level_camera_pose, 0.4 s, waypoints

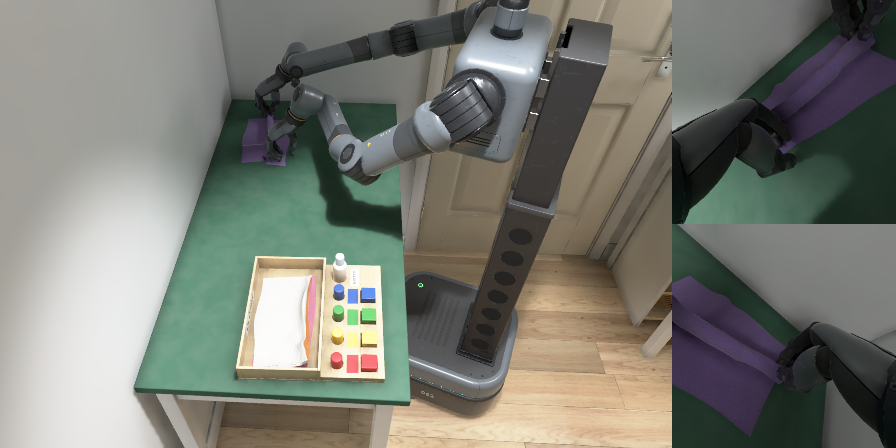R -224 1014 1503, 1 100 0, -100 1 -2, 0, tips 17 46 121, 25 58 124, 6 57 124, -13 53 121. L -159 1030 1308, 14 99 -1, 99 -14 -2, 19, tips 16 -29 123, 25 -65 124, 6 -65 125, -14 -65 121. Base. Camera 1051, 0 72 69, 100 0 0
R444753626501600500400501498000t500500500i500500500m500500500r500500500 L460757577514599499599486498019t500500500i500500500m500500500r500500500 B500500500

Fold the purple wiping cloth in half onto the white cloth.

Rt504524487i499482492m500490495 L461758577514599499599486498019t500499500i500501500
